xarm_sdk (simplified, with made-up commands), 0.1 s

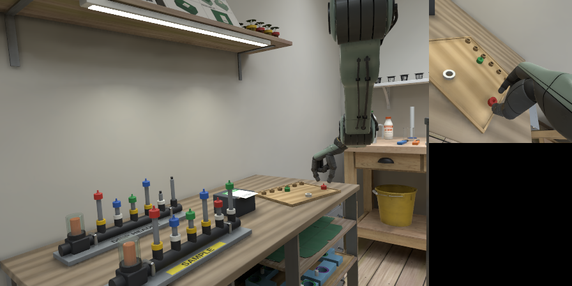R 217 -676 57, 3 -1 -100, 93 -36 3, 17, tips 19 31 149, 20 82 150, 8 52 90, -14 49 79. Base. Camera 102 762 378, 40 -91 -10, -92 -40 -6
arm.set_servo_cartesian([217.2, -676.3, 56.8, 178.1, 0.0, 68.8])
arm.set_gripper_position(127)
arm.move_thumb(19.1, 30.9, 148.6)
arm.move_index(20.0, 82.3, 150.2)
arm.move_middle(8.3, 52.2, 89.6)
arm.move_ring(-13.8, 48.7, 79.5)
base.move(0.0, 0.0, 0.0)

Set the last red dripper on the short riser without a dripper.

arm.set_servo_cartesian([218.6, -676.9, 36.6, 178.1, 0.0, 68.7])
arm.set_gripper_position(129)
arm.move_thumb(19.2, 30.7, 148.6)
arm.move_index(19.8, 82.2, 150.3)
arm.move_middle(8.2, 52.3, 89.8)
arm.move_ring(-13.7, 48.5, 78.9)
base.move(0.1, 0.0, 0.0)
